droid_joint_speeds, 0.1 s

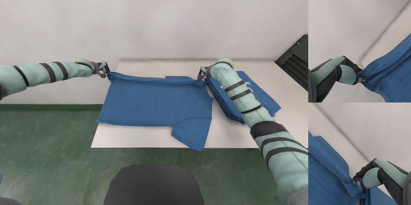R joints 48 42 -19 86 52 -81 53, 660 -289 75, 15 -1 -99, 99 -4 15, 0, tips 13 34 104, 18 40 105, 3 39 105. L joints 88 63 -97 76 53 -23 70, 707 298 81, 29 -4 -95, -95 13 -30, 0, tips 13 -35 105, 19 -44 106, 3 -38 105. Torso joints 206. Base. Head 0 45. Camera 163 0 517, 58 0 -82, 0 -100 0

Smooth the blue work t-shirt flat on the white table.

[-0.21, 0.04, 0.03, 0.20, 0.05, -0.01, 0.08, 1.00, 0.000, 0.000, 0.000, 0.000, 0.000, 0.000, 0.000, 0.000, 0.000, -0.24, 0.07, 0.26, 0.19, -0.41, -0.16, 0.29, 1.00, 0.000, 0.000, 0.000, 0.000, 0.000, 0.000, 0.000, 0.000, 0.000, 0.000, 0.000, 0.000, 0.00, 0.00, 0.00]
